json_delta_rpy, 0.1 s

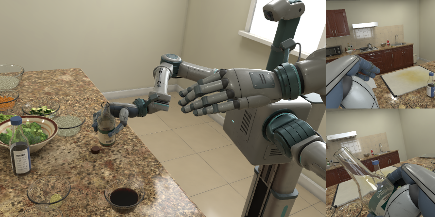R 629 20 161, 56 65 -51, 82 -49 29, 40, tips 15 18 121, 21 76 123, 4 70 122, -13 71 120, -28 73 107. L 463 364 420, 42 -51 -75, -91 -23 -35, 93, tips 15 10 122, 21 -103 119, 4 -105 123, -13 -106 119, -28 -102 98. Camera 700 847 658, -27 -85 -44, -96 25 11

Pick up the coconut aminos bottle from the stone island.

{"right": {"position": {"x": -5.6, "y": 1.5, "z": -2.8}, "rotation": {"roll": -3.9, "pitch": 0.7, "yaw": -0.9}, "grip": 0.26, "thumb": {"thumb_x": 0.1, "thumb_y": -1.1, "thumb_z": 0.0}, "little": {"little_x": 0.7, "little_y": 2.1, "little_z": 0.0}}}
